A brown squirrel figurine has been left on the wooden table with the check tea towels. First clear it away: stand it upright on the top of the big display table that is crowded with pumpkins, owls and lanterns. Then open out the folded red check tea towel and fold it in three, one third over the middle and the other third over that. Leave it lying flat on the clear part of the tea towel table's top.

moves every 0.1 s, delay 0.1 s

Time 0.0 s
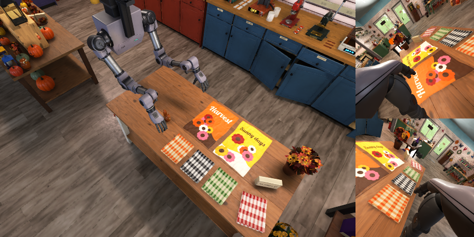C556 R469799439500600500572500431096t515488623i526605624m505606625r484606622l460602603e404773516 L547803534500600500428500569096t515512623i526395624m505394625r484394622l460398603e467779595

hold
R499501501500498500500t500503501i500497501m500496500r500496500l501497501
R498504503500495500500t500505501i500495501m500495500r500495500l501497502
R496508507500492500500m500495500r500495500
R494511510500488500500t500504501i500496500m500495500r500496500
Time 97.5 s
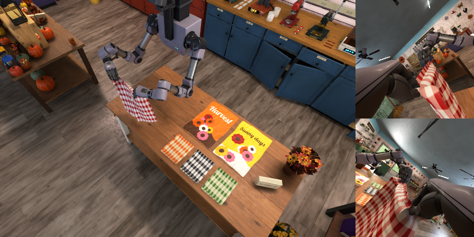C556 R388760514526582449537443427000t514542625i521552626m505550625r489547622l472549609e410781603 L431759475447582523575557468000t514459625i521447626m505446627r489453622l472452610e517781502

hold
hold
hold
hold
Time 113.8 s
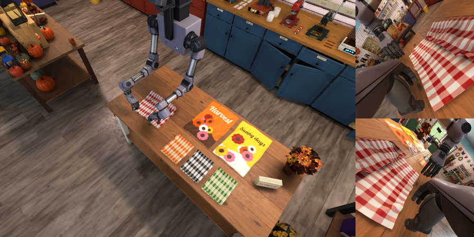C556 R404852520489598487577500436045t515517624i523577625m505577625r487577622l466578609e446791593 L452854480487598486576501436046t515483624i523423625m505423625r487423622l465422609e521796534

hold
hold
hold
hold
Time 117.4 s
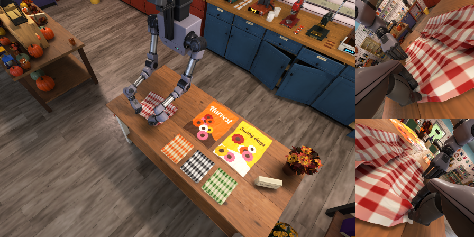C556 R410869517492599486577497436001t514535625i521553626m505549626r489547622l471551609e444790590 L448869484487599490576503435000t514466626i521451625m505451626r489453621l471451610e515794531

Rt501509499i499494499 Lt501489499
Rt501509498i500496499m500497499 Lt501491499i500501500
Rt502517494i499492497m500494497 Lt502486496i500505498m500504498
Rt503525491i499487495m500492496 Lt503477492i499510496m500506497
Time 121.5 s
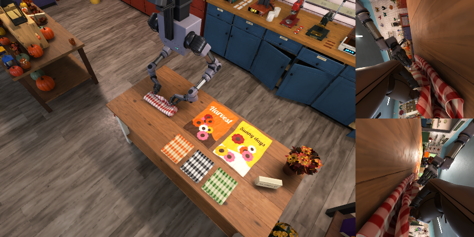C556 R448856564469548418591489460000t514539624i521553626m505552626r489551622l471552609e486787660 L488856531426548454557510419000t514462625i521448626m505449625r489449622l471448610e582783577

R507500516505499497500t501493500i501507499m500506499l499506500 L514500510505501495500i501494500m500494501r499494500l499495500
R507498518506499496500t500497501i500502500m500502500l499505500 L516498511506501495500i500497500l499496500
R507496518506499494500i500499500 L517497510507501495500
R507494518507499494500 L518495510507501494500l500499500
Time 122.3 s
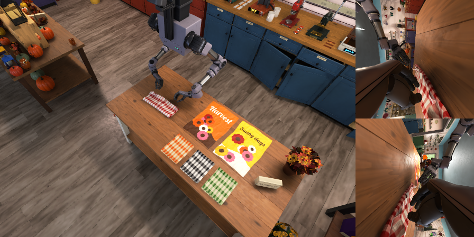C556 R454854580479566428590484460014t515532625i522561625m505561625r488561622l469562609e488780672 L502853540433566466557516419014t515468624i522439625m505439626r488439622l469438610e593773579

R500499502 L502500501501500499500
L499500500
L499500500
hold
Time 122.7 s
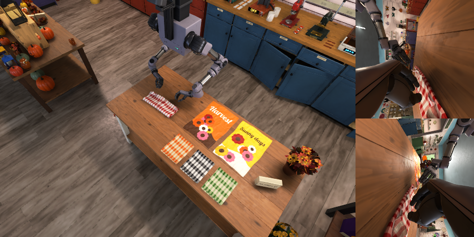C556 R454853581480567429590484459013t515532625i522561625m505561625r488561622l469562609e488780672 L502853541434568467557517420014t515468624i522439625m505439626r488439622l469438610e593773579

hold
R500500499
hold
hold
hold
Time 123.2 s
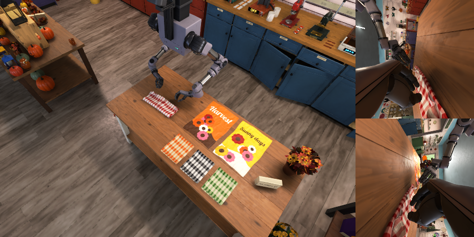C556 R454853581480567429590484459013t515532625i522561625m505561625r488561622l469562609e488780672 L502853541434568467557517420014t515468624i522439625m505439626r488439622l469438610e593773579

R499500498502501498500 L498499499502498499500
R498499495504503495500 L496499497504496497500
R496497492506505493500 L493498494507493495500
R494496489508507491500 L491497493510491494500
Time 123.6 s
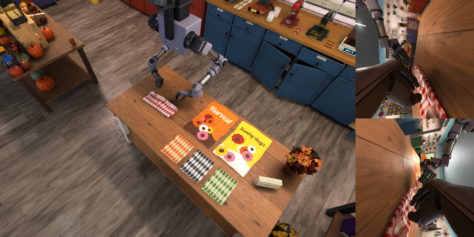C556 R454853580481570431589482457013t515532625i522561625m505561625r488561622l469562609e488781671 L502853540436570467560518422014t515468624i522439625m505439626r488439622l469438610e592774580

R493495487509509489500 L489496492512490493500
R493495486510509488500 L488496491512489492500
R493495487511509488500 L487496490512488492500
R492496486511510487500 L488497490513488492500
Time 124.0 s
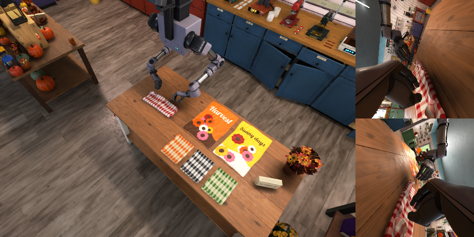C556 R451852575486582445578475443013t515532625i522561625m505561625r488561622l469562609e491784661 L497852537450582472574523437014t515468624i522439625m505439626r488439622l469438610e584778585

R493496486510510487500 L488497490513488492500
R492496486510509488500 L488497491513488491500
R492496486511509488500 L488497491513488491500
R492497486511509488500 L488497490512489492500
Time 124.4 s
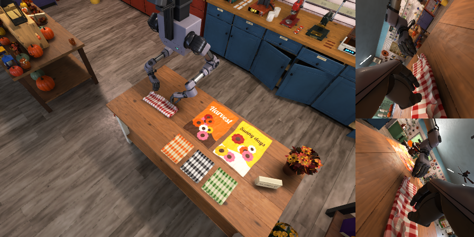C556 R448850570496591459564471429013t515532625i522561625m505561625r488561622l469562609e491788652 L493851533465592481586524455014t515468624i522439625m505439626r488439622l469438610e574783587

R492504487509508490500 L489499489511489492500
R491512490507506492500 L489503490511490493500
R492519493504504495500 L492513492508492495500
R494522497 L496521493504496497500
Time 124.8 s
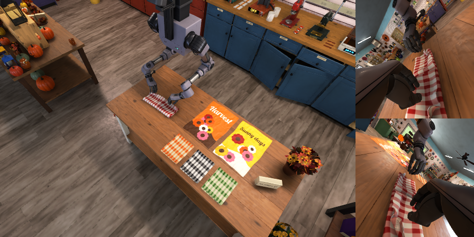C556 R445852566504595470553472420013t515532625i522561625m505561625r488561622l469562609e488791646 L489851529476597491593520471014t515468624i522439625m505439626r488439622l469438610e567786586

R496521503 L501523495
R495517507 L504521496501500500500
R495513510 L509517496
R496510512 L512512496
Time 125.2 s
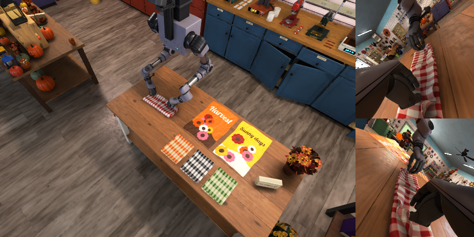C556 R443861566505596471551473419013t515532625i522561625m505561625r488561622l469562609e482793646 L489860527479598495595519475014t515468624i522439625m505439626r488439622l469438610e565789581

R497508512 L513509497
R497508511 L511507497
R498508508 L510507498
R499507506 L508507499
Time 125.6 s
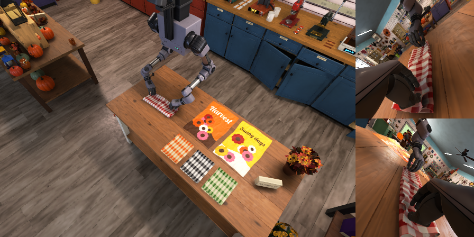C556 R441865571505596471551473419013t515532625i522561625m505561625r488561622l469562609e479793651 L494865526479598495595519475014t515468624i522439625m505439626r488439622l469438610e571789577

R499507505 L506507499
R498507506 L505507499
L503505499
hold
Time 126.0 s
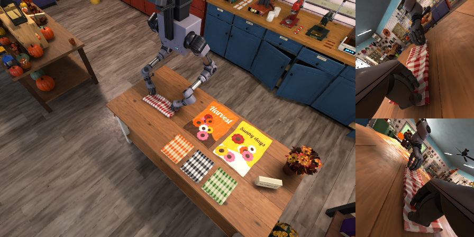C556 R441868573505596471551473419012t515533625i522561625m505561625r488561622l469562609e477793653 L496868525479598495595519475014t515467624i522439625m505439626r488439622l469438610e573788575

Rt500498500
L500500500t499501501
R500499500t500496500i500501500m500501500r500501500l500501500 L500499500t499504501i500498500m500498500r500497500l499498500
R500492500t500492500i500504500m500505500r500504500l499504500 L500492500t499508501i500495500m500495500r499494500l499494500
R499483501t500487500i501508500m500508500r499508500l498507500 L501483499t499513500i501492500m500492499r499491500l498493500
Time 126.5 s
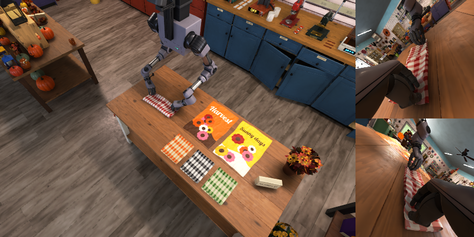C556 R441867573505596471551473419014t515533624i522562625m505561625r488562622l469563609e477793654 L497868525479598495595519475015t515468624i522438625m505438626r488438622l469437610e574788575

R498475503t500488500i501510500m500510500r499510500l498509500 L503475498t500512500i501490500m500490500r499490500l498491500
R496470505499499500500t500490500i501511500m500511500r499510500l498510500 L506470497499502501500t500510500i501489500m500489500r499489500l498490500
R492466511498497501500t500491500i501511500m500511500r499511500l498510500 L513466494499505503500t501508500i501490500m500490500r499490500l498490500
R488466516498496502500t500494500 L519465491499507504500
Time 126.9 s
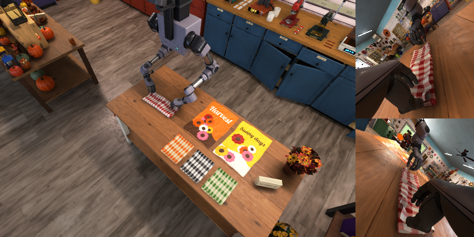C556 R440858575505595471552472419037t515520624i523572625m505572625r487572622l467573609e477791658 L498858524479597494595519474039t515481625i523427625m505427626r487426622l466427610e578785575

R486466521497495502500l499504500 L524465488498509505500
R483465524496494502500i500501500r500501500 L527466488498511507500
R483468524496494503500 L527469488498511507500
R484471521496494503500 L525471488498510506500
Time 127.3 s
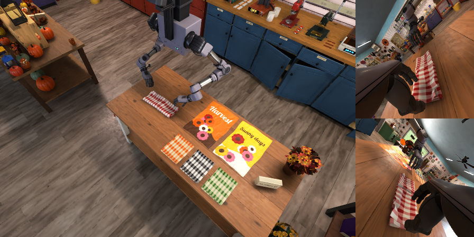C556 R434843583504594467558471424050t515514624i523579625m505579625r486580622l465580609e465784675 L507843520471595495589525461050t515485625i523421625m505421625r486420622l465421610e601772556

R488478516497495501500 L518478491498508504500
R492486510498497501500 L511487494499505503500
R496494505 L506494497
R499498502
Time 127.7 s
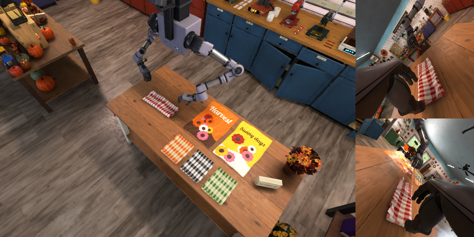C556 R428833590504593464565470430050t515514624i523579625m505579625r486580622l465580609e445771691 L515833516464593497582530451050t515486625i523421625m505421625r486420622l465421610e613746524

R500500500
hold
hold
R500500500
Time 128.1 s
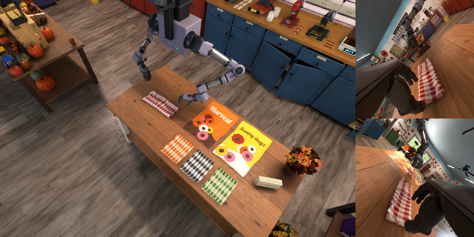C556 R428833590504593463564470430050t515514624i523579625m505579625r486580622l465580609e445771691 L515833516464593497582530451050t515486625i523421625m505421625r486420622l465421610e613746524

hold
hold
hold
hold
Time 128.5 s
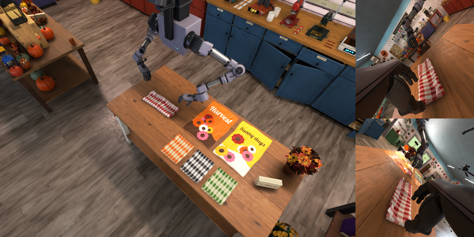C556 R428833590504593463564470430050t515514624i523579625m505579625r486580622l465580609e445771691 L516833516464593497582530451050t515486625i523421625m505421625r486420622l465421610e613746524

hold
hold
hold
hold
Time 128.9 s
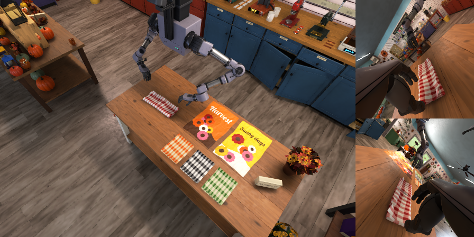C556 R428833590504593463564470430050t515514624i523579625m505579625r486580622l465580609e445771691 L516833516464593497582530451050t515486625i523421625m505421625r486420622l465421610e613746524

hold
hold
hold
hold
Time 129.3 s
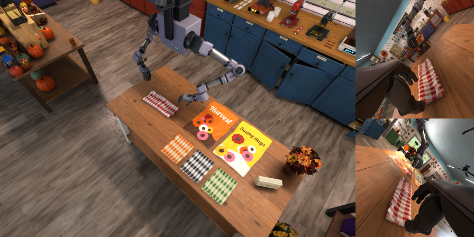C556 R428833590504593463564470430050t515514624i523579625m505579625r486580622l465580609e445771691 L516833516464593497582530451050t515486625i523421625m505421625r486420622l465421610e613746524

done
